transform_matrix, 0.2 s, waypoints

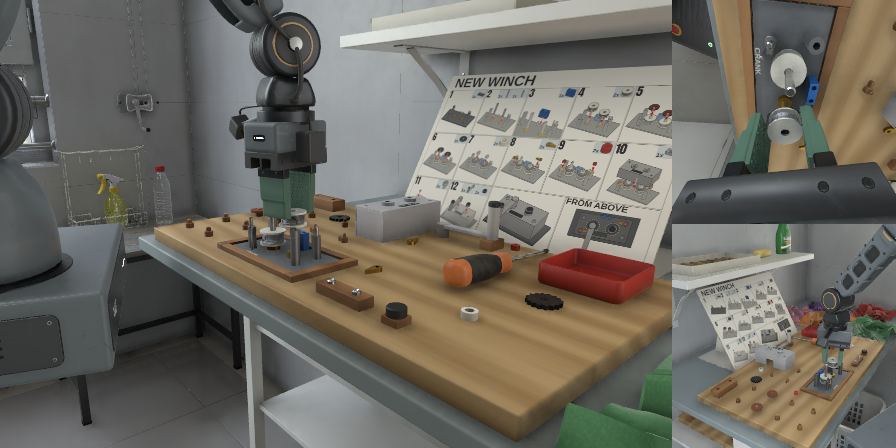R 387 17 93, 0 0 -100, 82 57 0, 34. Camera 234 -589 219, 33 92 -24, 94 -34 0
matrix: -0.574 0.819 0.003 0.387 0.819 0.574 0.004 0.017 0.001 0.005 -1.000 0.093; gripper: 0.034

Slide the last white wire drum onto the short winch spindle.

matrix: -0.573 0.819 0.003 0.387 0.819 0.573 0.004 0.018 0.001 0.005 -1.000 0.084; gripper: 0.000
